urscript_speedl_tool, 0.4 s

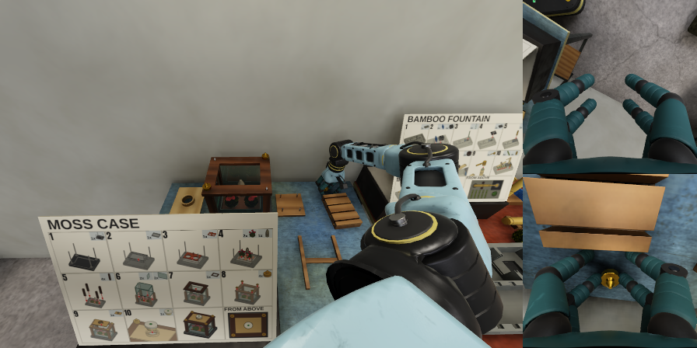R 288 638 553, 0 100 0, -98 0 -19, 36, tips 18 -26 131, 19 26 131, -19 18 131, -19 -18 131. L -551 402 -22, 0 100 0, -84 0 -55, 36, tips 19 26 131, 19 -26 131, -19 -26 131, -19 26 131. Base. Head -39 44. Camera 655, 0 70 72, 100 0 0

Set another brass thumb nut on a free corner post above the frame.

speedl(in_tool([0.003, 0.008, -0.062, 0.00, 0.00, 0.00]), a=5) # right
rq_move(173) # right
set_thumb([0.000, 0.000, 0.000]) # right
set_index([0.000, 0.000, 0.000]) # right
set_middle([0.000, 0.000, 0.000]) # right
set_ring([0.000, 0.000, 0.000]) # right
speedl(in_tool([0.000, 0.000, 0.000, 0.00, 0.00, 0.00]), a=5) # left
rq_move(174) # left
set_thumb([0.000, 0.000, 0.000]) # left
set_index([0.000, 0.000, 0.000]) # left
set_middle([0.000, 0.000, 0.000]) # left
set_ring([0.000, 0.000, 0.000]) # left
set_base([0.000, 0.000, 0.000])
set_head([0.00, 0.00])
